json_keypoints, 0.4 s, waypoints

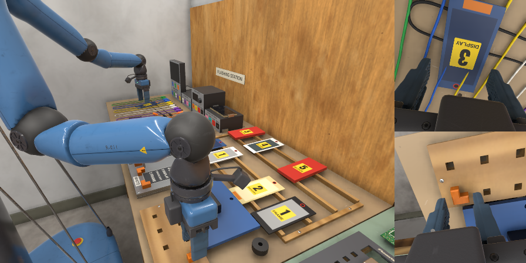R 339 -537 36, 0 0 -100, 13 99 0, 35. L 591 479 24, 0 0 -100, 11 -99 0, 78. Base. Camera 196 -800 405, 46 78 -42, 85 -52 -2
{"right": {"points": [339.3, -537.1, 156.2, 335.9, -564.1, 36.1, 342.8, -509.5, 36.2]}, "left": {"points": [591.8, 479.8, 144.5, 596.8, 430.7, 24.6, 586.0, 528.1, 24.3]}, "base": [0.0, 0.0, 0.000]}

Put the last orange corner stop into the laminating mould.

{"right": {"points": [339.2, -535.8, 135.9, 335.6, -563.3, 15.9, 342.5, -508.7, 15.8]}, "left": {"points": [591.8, 479.9, 144.3, 596.8, 430.8, 24.5, 586.1, 528.2, 24.2]}}
